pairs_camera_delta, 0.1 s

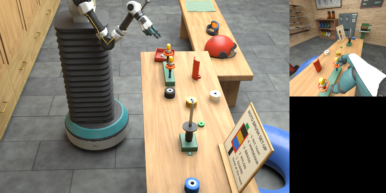R 76 -402 2145, 61 58 54, 20 55 -81, 71, tips 15 4 124, 24 90 126, 7 90 125, -10 40 66, -22 39 60. Base. Camera 2152, 0 -80 -61

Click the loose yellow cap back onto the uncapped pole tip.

done
